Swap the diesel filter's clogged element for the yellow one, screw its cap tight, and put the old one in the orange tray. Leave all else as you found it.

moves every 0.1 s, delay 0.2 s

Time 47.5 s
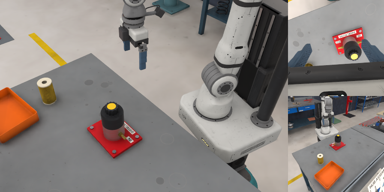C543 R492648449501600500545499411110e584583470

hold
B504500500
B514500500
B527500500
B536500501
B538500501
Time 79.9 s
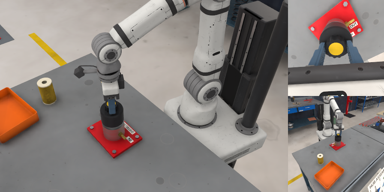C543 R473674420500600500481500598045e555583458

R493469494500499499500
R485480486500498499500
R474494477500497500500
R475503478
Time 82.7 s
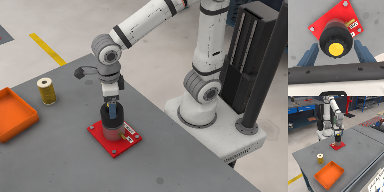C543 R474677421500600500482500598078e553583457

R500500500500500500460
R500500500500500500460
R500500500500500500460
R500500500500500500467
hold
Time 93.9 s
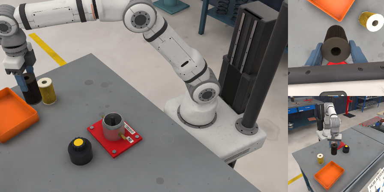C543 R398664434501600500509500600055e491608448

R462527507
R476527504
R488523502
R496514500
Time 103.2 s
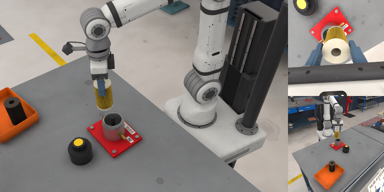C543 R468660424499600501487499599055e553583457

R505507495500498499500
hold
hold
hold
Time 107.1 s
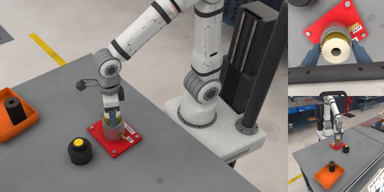C543 R473689421500600500481500598072e547583454

R501475500
R499468499
R491469492500499500500
R481476483500498500500
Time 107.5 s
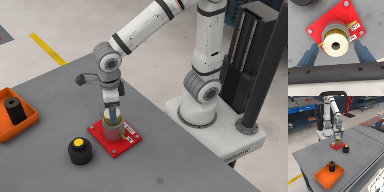C543 R473682421500600500481500598078e550583455

R471486474500497500500
R465493469500496500500
R463501467500496500500
R462508467500497500500
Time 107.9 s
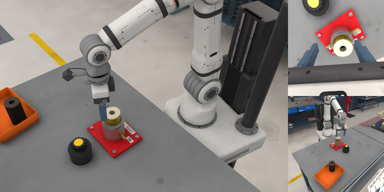C543 R465673413500600500478500598078e546583453

R466517471500498500500
R473526477500498500500
R483530485
R492527492
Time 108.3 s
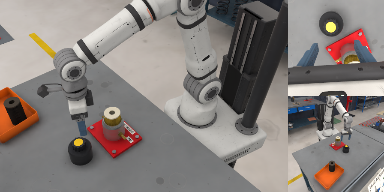C543 R449679399501600501474499597078e527589442

R497518498
R500508500
hold
hold
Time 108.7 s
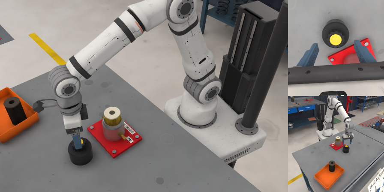C543 R447687397500600501473499596078e522591439

hold
R500502500
R500511500
R500522500
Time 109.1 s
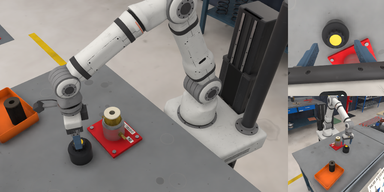C543 R447688397500600500474500596078e522591439

R500527499
R500524500
R500514500
hold
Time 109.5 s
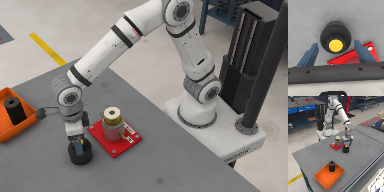C543 R447696397500600501474499596078e520592438

hold
hold
R500500500500500500460
R500500500500500500460
R500500500500500500460
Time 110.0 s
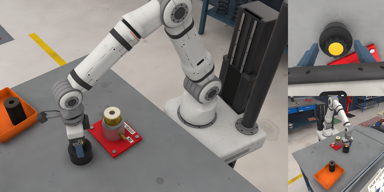C543 R447698397500600501474500596078e518593437

R500500500500500500467
hold
hold
hold
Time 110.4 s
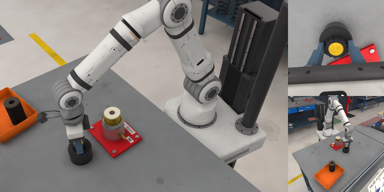C543 R447698397500600501474500596046e518593437

hold
R501495500
R501486500
R500474500
R500462501
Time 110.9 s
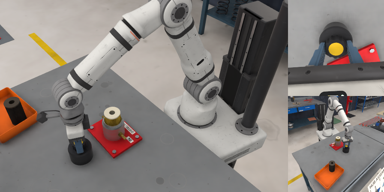C543 R447697397500600501474500596045e518593437

R503454504
R509448508
R517449514500501500500
R524454521500502500500
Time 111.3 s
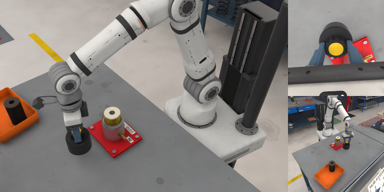C543 R449679399500600500473500596045e526589442

R532464528500503500500
R537473533500503500500
R539483534500503499500
R536490533500503499500
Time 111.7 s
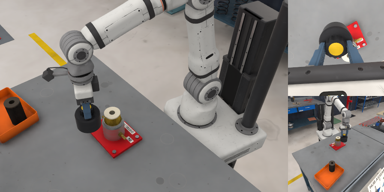C543 R458665407500600500476500597045e538585448

R529499526501503499500
R520507518501502500500
R511510509
R504507504500501500500
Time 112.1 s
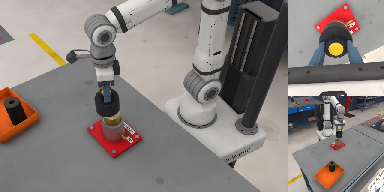C543 R472662420500600500481500598045e556583458

R501502501
hold
hold
R500505499
R500512499
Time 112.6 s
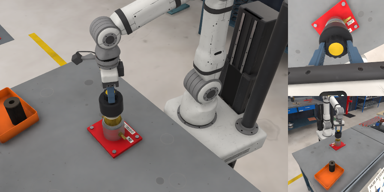C543 R474664421500600500481500598045e557583459

R500518500
R500520500
R500521500
R500519500
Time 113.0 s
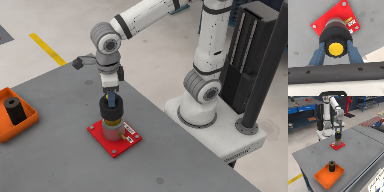C543 R474669421500600500481500598045e556583458

R499515500
R500510500
R500505500
hold
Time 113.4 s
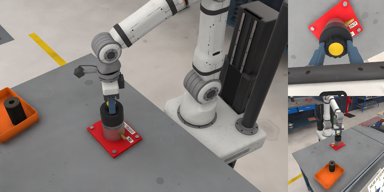C543 R473676421500600500481500598045e553583457

hold
R500500500500521500500
R500500500499543500500
R500500500499556500500
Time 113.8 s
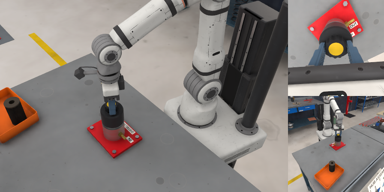C543 R474677421500600500491500600045e553583457

R500500500499558500500
R500500500499560501500
R500500500499560501500
R500500500499560501500
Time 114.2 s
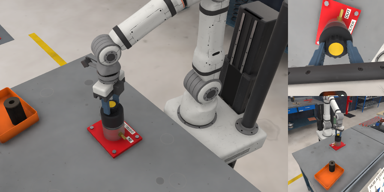C543 R474677421500600501557499582045e552583457

R500500500499559501500
R500500500499559502500
R500500501499559502500
R500500501499560502500
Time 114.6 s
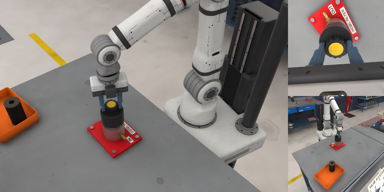C543 R474677420501600501599499513045e552583456

R500500501499560501500
R500500501500560501500
R500500501500559501500
R500500500500559501500
